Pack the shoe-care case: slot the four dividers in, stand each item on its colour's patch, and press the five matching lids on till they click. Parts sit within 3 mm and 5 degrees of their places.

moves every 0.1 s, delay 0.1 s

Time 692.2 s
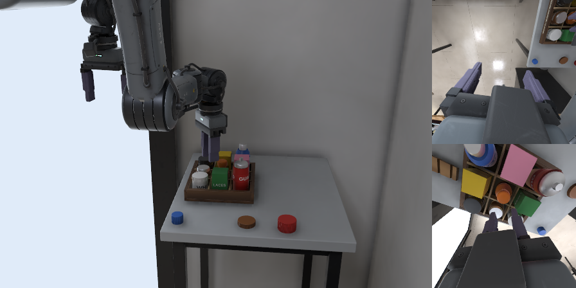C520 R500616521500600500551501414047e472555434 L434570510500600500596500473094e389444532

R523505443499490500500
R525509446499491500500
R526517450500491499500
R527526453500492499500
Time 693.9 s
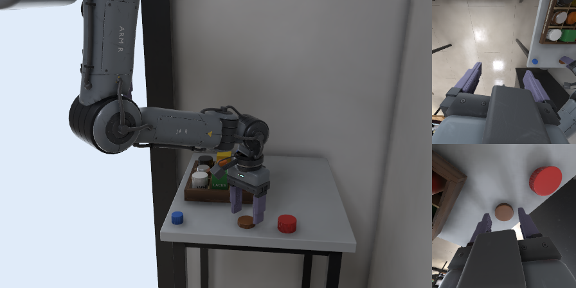C520 R522635479500600500571500430060e457554422 L434570510500600500596500473094e390444532

R500508500
R500504500
hold
hold
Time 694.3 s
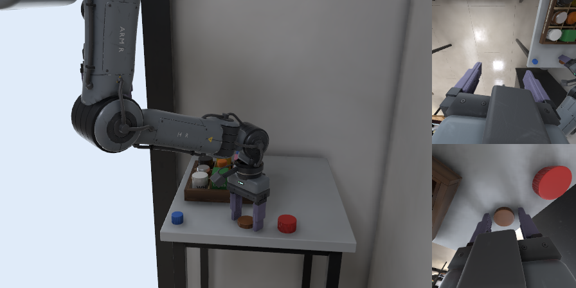C520 R522638479500600500571500430060e457554423 L434570510500600500596500473094e390444532

R500500500500500500479
hold
hold
hold
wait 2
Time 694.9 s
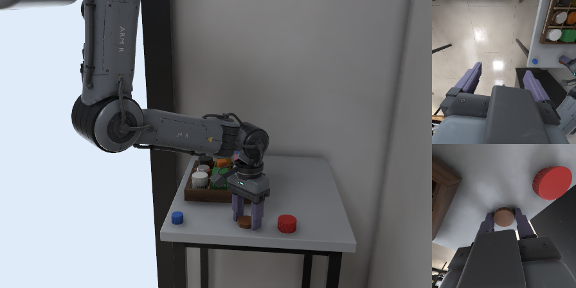C520 R522638479500600500571500430043e457554423 L434570510500600500596500473094e390444532

hold
hold
R499492502
R497484506
R492476515
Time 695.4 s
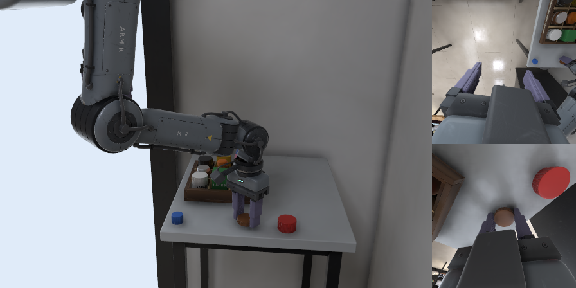C520 R521634481500600500571500430043e458554422 L434570510500600500596500473094e390444532

R486471526
R482468534500499500500
R480467538
R479472540500499500500
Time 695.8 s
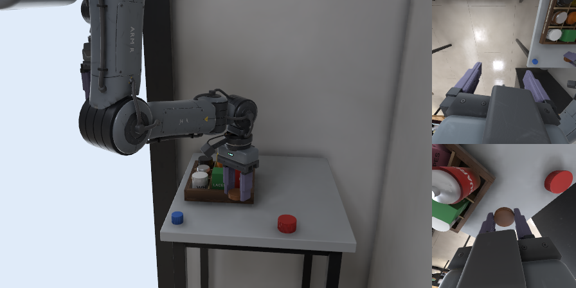C520 R513621494501600500572500430043e465554420 L434570510500600500596500473094e390444532

R478479543500498501500
R475488546500498501500
R474495549
R474499548500499500500
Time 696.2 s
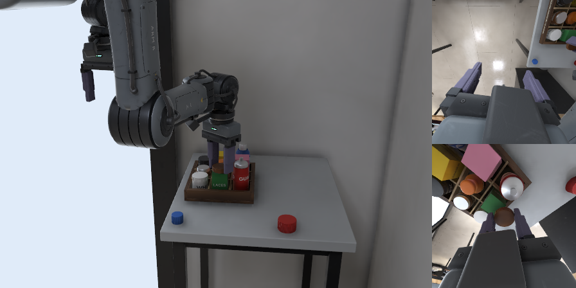C520 R502615514500600499573499432043e473555431 L434570510500600500596500473094e390444532

R476502546501498500500
R480508537
R485514527
R491516515500499500500
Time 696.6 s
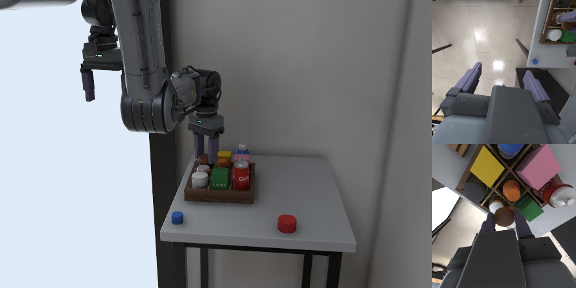C520 R493619530500600500574500433043e472553445 L434570510500600500596500473094e390444532

R496513507
R499508502
hold
hold
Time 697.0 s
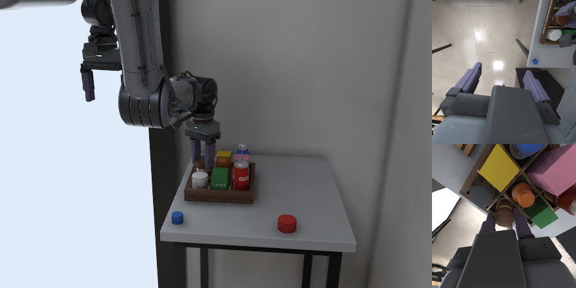C520 R492622532500600500575500434043e470552447 L434570510500600500596500473094e390444532

hold
hold
R501504500500500501500
R502507499499500502500
R501507499
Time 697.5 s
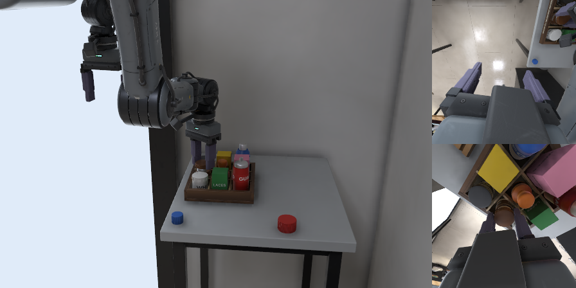C520 R493624532499600499575500434043e470552448 L434570510500600500596500473094e390444532

R500505500
R499504500
hold
R500501500
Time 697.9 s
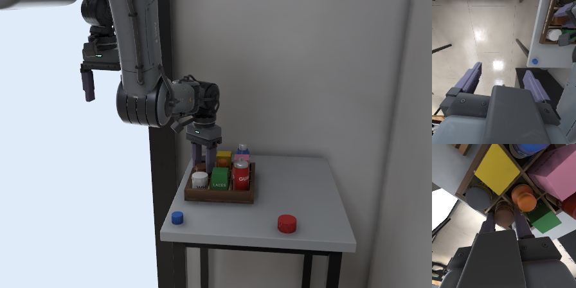C520 R493626532499600499575500434043e469552449 L434570510500600500596500473094e390444532

hold
hold
R500501500500500500510
R500501500500500500507
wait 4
